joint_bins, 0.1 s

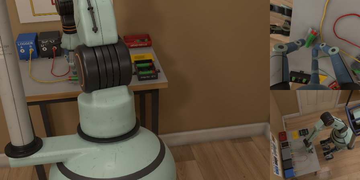R joints -14 20 117 -5 33 26, 392 101 57, -1 0 -100, 99 -15 -1, 20, tips 0 -37 146, 7 4 147, -7 4 147. Torso joints 191. Base. Camera -715 4 633, 84 -10 -54, -14 -99 -3

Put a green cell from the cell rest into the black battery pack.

128 130 129 128 126 129 34 128 128 128 128 128 128 128 128 128 128 128 128 128
